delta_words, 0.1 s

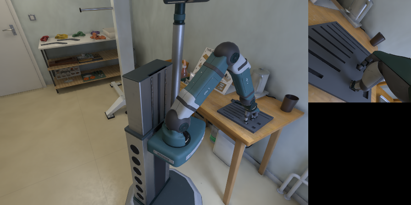R 595 704 829, 3 100 -3, 89 -1 46, 29, tips 15 16 124, 15 77 125, 6 43 74. Base. Camera 1475, -1 56 83, 100 2 0

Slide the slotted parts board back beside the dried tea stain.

R right 7 near 10 cw 1 open 1t501500500i499503501m500500500 B500500500
